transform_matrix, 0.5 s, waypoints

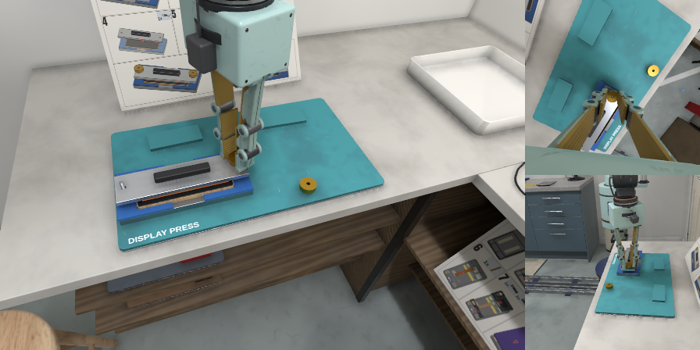R 1078 194 73, 0 0 -100, 37 -93 0, 27. Base. Camera 969 -193 461, 25 62 -74, 94 -33 5
matrix: 0.927 0.375 -0.002 1.078 0.375 -0.927 -0.001 0.194 -0.002 0.001 -1.000 0.073; gripper: 0.027
base: 0.000 0.000 0.000

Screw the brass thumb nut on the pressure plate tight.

matrix: 0.908 -0.419 -0.002 1.078 -0.419 -0.908 0.000 0.194 -0.002 0.001 -1.000 0.073; gripper: 0.000
